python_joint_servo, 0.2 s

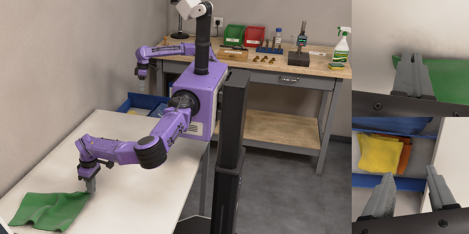R joints 107 76 70 104 -58 -98 38, 492 -391 293, 7 2 -100, -32 95 0, 44. L joints 94 94 67 117 -74 -87 50, 382 430 184, 0 0 -100, 0 100 0, 2. Torso joints 744. Base. Camera -303 1505 1159, 26 -85 -46, -95 -30 2
right.servo_j([1.866, 1.322, 1.229, 1.807, -1.005, -1.713, 0.667])
right.gripper.move(0.044)
left.servo_j([1.643, 1.636, 1.170, 2.044, -1.288, -1.522, 0.881])
left.gripper.move(0.002)
torso.move(0.744)
base.move(0.000, 0.000, 0.000)

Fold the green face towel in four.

right.servo_j([1.898, 1.283, 1.225, 1.923, -0.950, -1.774, 0.656])
left.servo_j([1.640, 1.566, 1.155, 2.153, -1.321, -1.524, 1.063])
left.gripper.move(0.000)
